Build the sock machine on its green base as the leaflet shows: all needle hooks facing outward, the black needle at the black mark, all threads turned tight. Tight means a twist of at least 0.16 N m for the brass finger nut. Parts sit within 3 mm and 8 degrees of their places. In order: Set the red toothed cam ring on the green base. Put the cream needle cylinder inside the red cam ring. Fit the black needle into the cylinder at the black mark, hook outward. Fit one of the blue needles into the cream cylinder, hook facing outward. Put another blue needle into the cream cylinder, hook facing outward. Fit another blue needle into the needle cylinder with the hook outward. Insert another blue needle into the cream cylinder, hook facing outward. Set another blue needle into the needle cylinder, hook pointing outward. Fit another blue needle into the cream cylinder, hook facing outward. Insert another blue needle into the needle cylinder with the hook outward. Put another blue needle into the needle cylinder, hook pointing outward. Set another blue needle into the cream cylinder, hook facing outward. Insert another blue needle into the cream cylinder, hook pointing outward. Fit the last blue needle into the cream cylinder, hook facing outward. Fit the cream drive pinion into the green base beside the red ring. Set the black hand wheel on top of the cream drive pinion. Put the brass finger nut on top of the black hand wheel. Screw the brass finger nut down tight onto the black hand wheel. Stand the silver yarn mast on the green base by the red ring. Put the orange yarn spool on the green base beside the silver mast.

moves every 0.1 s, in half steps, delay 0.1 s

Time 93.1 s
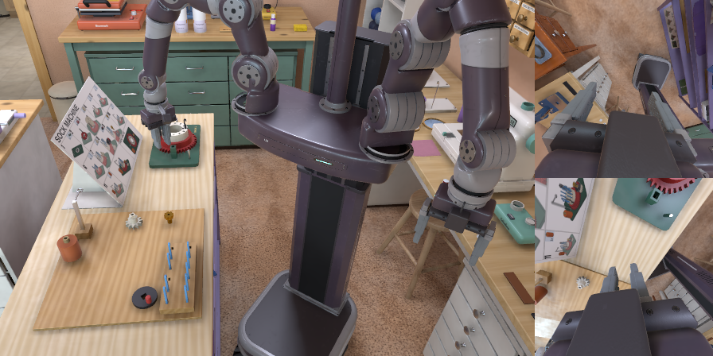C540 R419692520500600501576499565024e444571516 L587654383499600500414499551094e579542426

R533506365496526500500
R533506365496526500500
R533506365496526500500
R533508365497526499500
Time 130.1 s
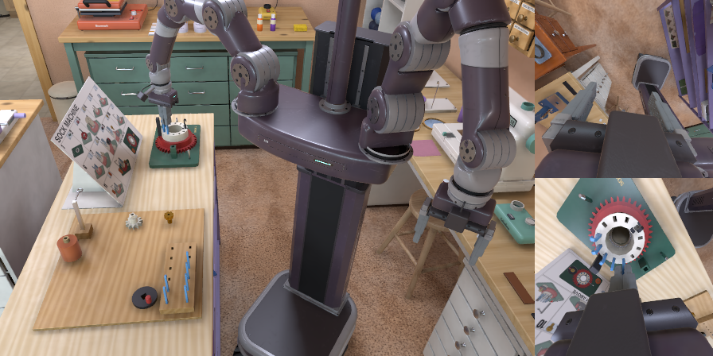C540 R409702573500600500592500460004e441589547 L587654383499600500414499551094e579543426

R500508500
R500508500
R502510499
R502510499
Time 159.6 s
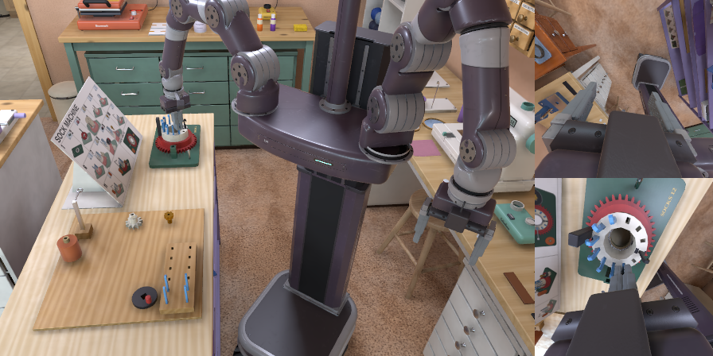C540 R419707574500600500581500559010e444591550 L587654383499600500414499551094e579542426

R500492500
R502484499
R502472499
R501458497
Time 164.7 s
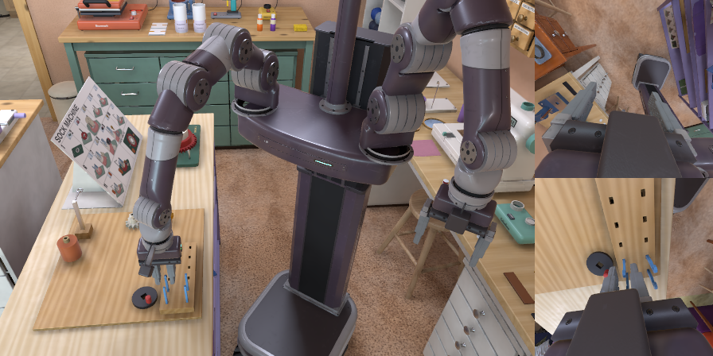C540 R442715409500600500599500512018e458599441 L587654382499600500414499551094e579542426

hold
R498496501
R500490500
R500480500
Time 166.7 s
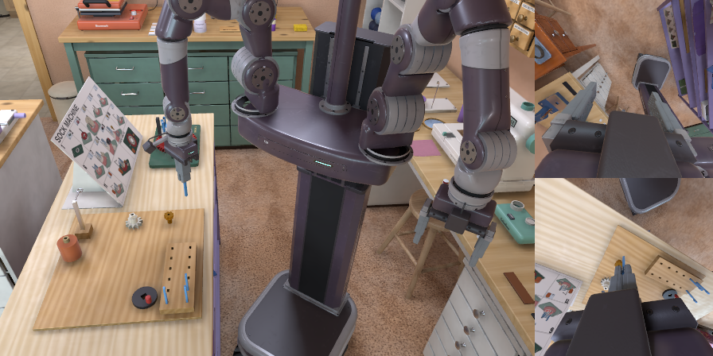C540 R442692484499600499569500427004e454567489 L587654383499600500414499551094e579543426

R480486639502548499500e505494600
R478488640502546499500e505496596
R476490641502546499500
R475492642504546498500
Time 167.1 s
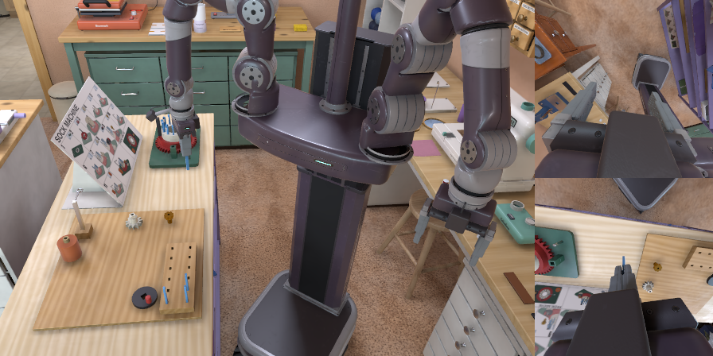C540 R439690513500600498539499408004e454565511 L587654383499600500414499551094e579542426

R472494641504548498500
R469494640504548498500
R466496639504550500500
R465498636504550500500
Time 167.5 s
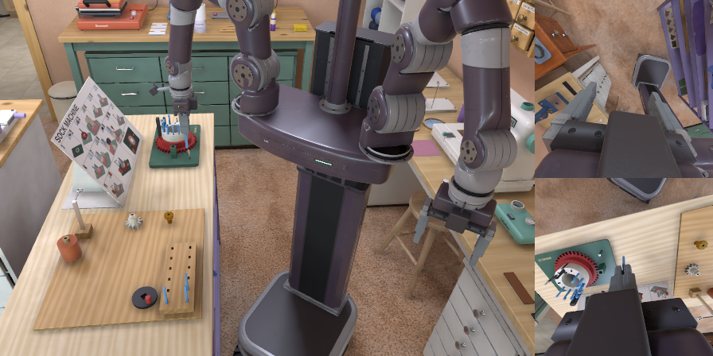C540 R433688542500600498505498400004e455567528 L587654383499600500414499551094e579542425

R463504632504548498500
R462510626504546498500
R468520601503536501500
R477528571503524501500
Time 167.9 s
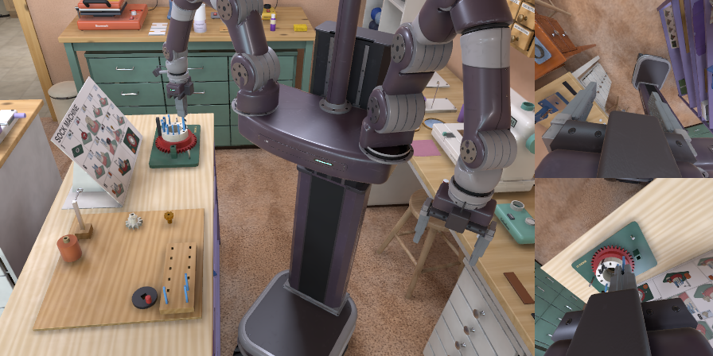C540 R425689569501600499470499405004e453575543 L587654383499600500414499551094e579542425

R487530538503514501500
R496526511
R500516500
R501504497
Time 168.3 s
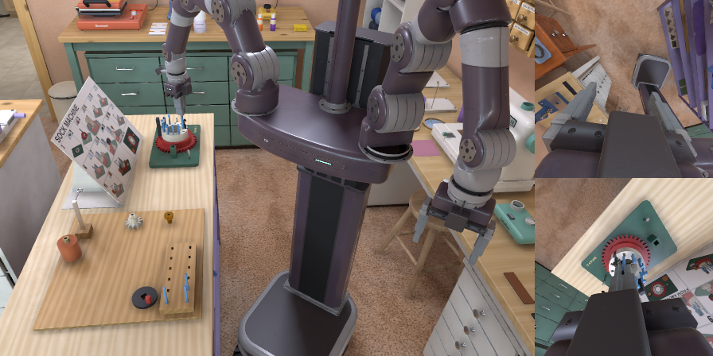C540 R422695579500600499459500409004e450583549 L587654383499600500414499551094e579542426

hold
hold
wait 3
R501498497
hold
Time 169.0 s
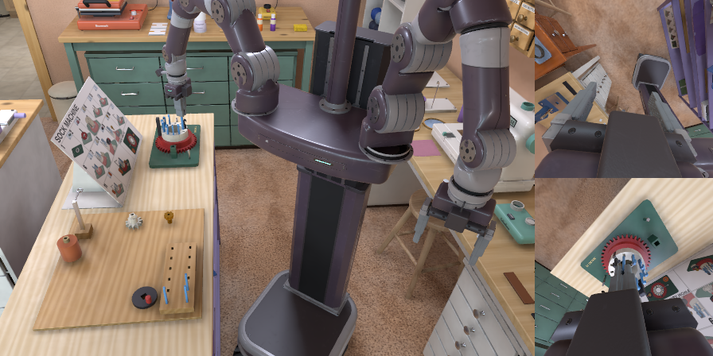C540 R422696579500600500459500409004e450583549 L587654383499600500414499551094e579542426

R501500497
hold
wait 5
R501500497
R501504497
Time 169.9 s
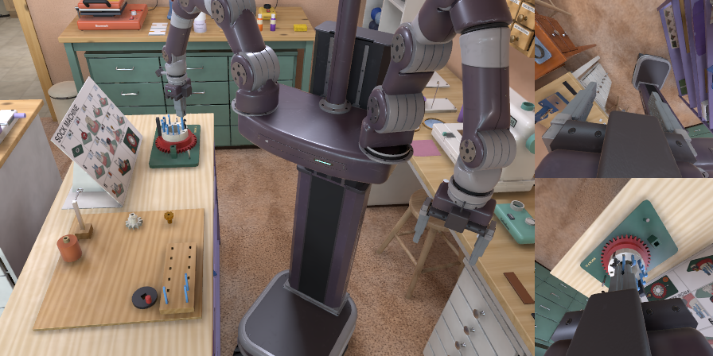C540 R422696579500600500459500409004e450583549 L587654383499600500414499551094e579542426

R502508499
R502508499
R502508499
R502508499
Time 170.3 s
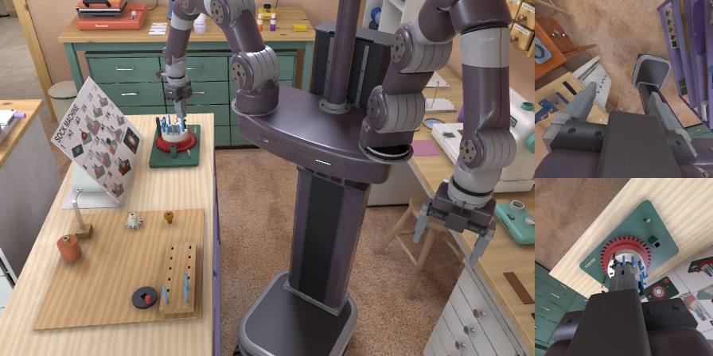C540 R422698579500600500459500409004e450584550 L587654383499600500414499551094e579542426

R502510499
R499510498
R499508498
R500508500
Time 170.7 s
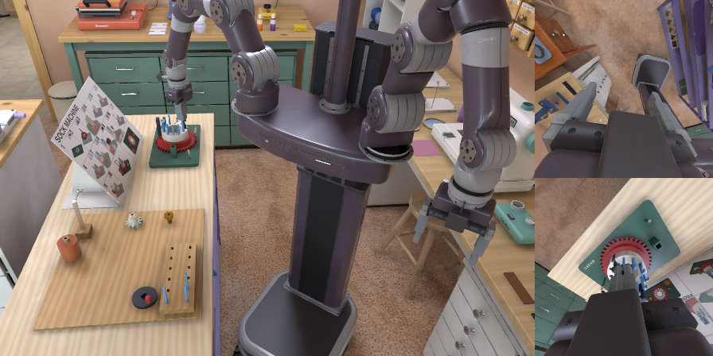C540 R422700578500600500459500409004e449586550 L587654383499600500414499551094e579542426

R502508499
R502510499
R501510497
R501510497
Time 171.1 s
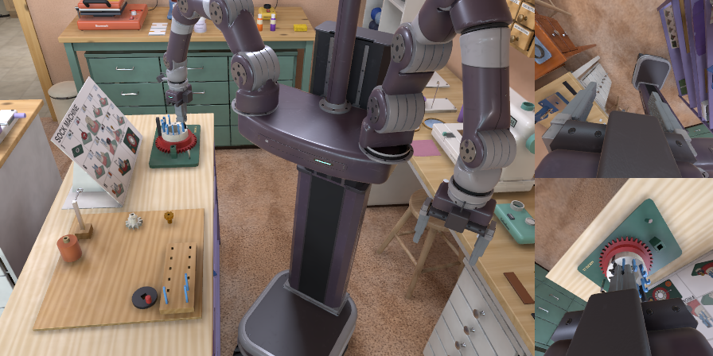C540 R422702579500600500459500409004e449588551 L587654383499600500414499551094e579542426

R499508498
R502508499
R502508499
R502510499
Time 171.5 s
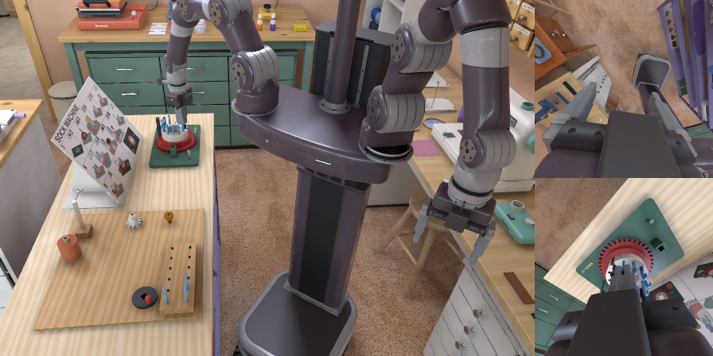C540 R422704579500600500459500409004e448589551 L587654383499600500414499551094e579542426

R499510498
R499508498
R501508497
R502506499
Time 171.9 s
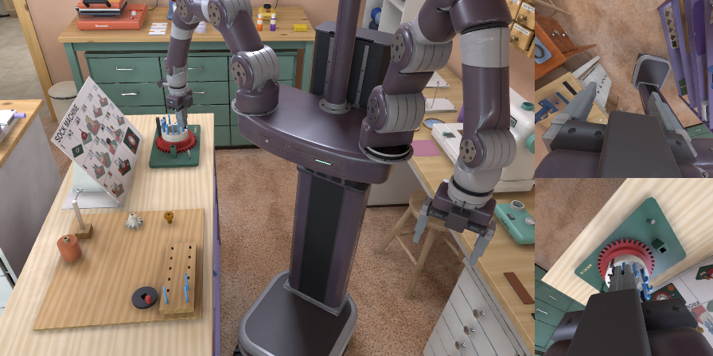C540 R422707579500600500459500409004e448591552 L587654383499600500414499551094e579542426

hold
hold
hold
R500500500
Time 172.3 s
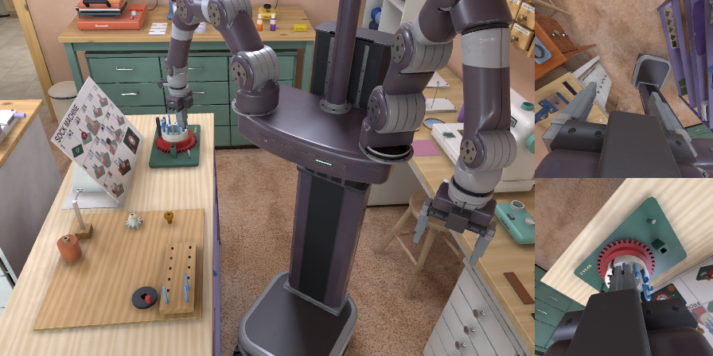C540 R422707579500600500459500409004e448592552 L587654383499600500414499551094e579542426

hold
hold
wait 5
R500498500500500500510
R500498500500500500506
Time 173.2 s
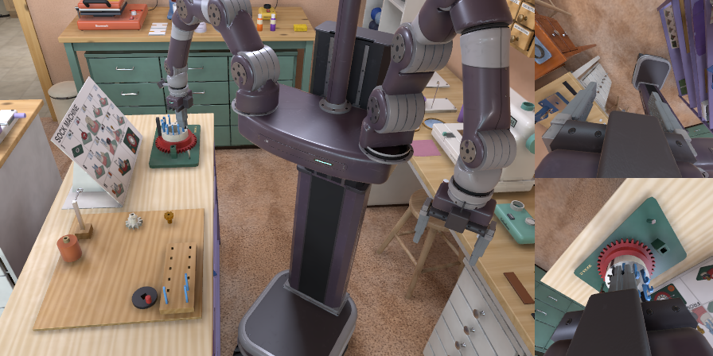C540 R422707579500600500459500409005e448592552 L587654383499600500414499551094e579542426

hold
hold
R501498497
R501490497
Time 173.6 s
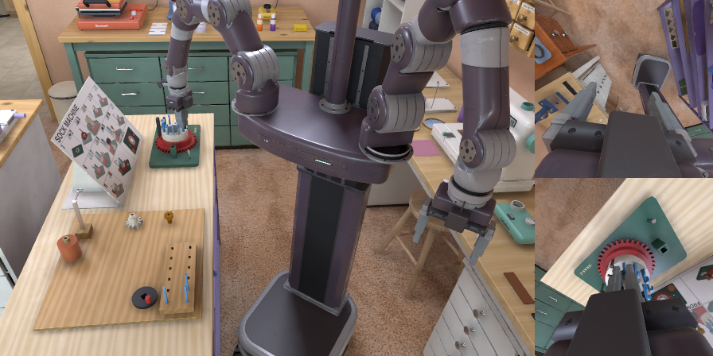C540 R422707579500600500459500409010e448592552 L587654383499600500414499551094e579542426

R501480497
R502466499
R503456492500498500500
R506454468500488500500
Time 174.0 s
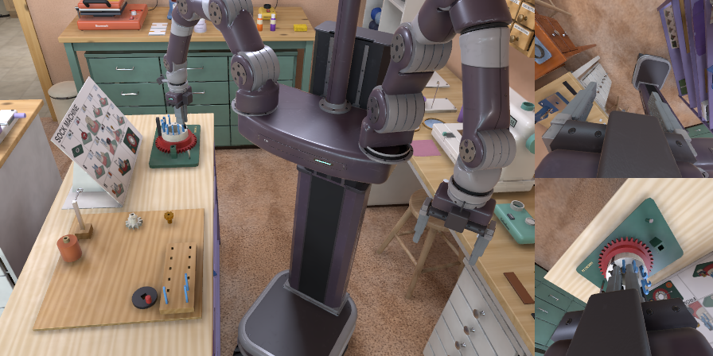C540 R422702579500600500459500409010e448589551 L587654383499600500414499551094e579542426

R512460438500478500500
R519470403500466500500
R524478377500456500500
R526486364499452498500
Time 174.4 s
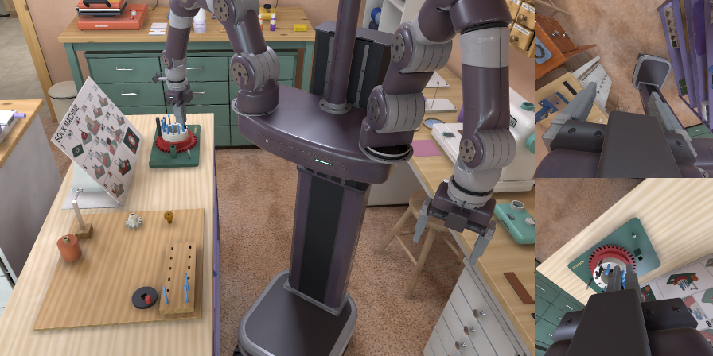C540 R425695563500600501478500403010e450578543 L587654383499600500414499551094e579542426

R528490363499452498500
R528494363497452499500
R526498364497452499514
R526500364497452499500
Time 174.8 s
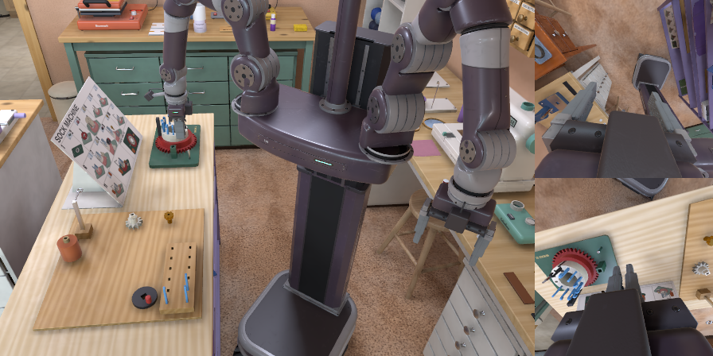C540 R430693535500600501512501401010e450571527 L587654383499600500414499551094e579542426

R528500363497452499500
R528500363497450499500
R528502363497450499500
R529504361497452499500
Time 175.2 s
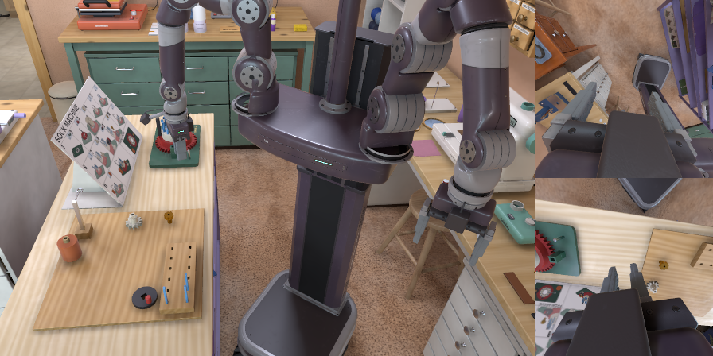C540 R436693507500600502546502411024e450568508 L587654383499600500414499551094e579542426

R530506362497452499500
R529506361496452500500
R529506361495454498500
R532508361496454497500
